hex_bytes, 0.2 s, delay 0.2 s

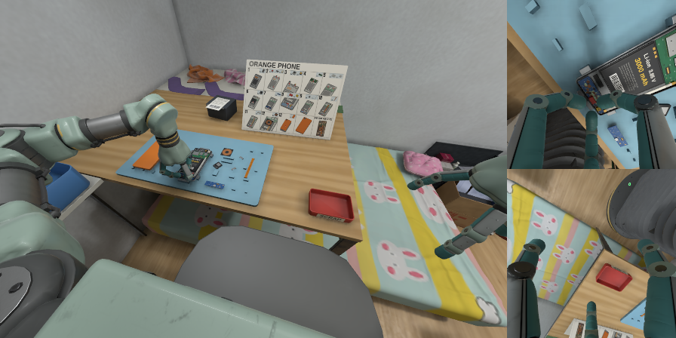R 377 303 141, 0 100 0, -97 0 26, 142, tips 0 -82 147, 71 41 147, -71 41 147. L -247 466 381, -1 100 -4, 25 4 97, 18, tips 0 17 133, 15 -9 132, -14 -8 132. Base. Camera 500, 0 75 66, 100 0 0

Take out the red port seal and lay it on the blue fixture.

8008008008008008000008008008008008008008008008007FE7FF81C800800800DF7800800800800800800800800800800800800
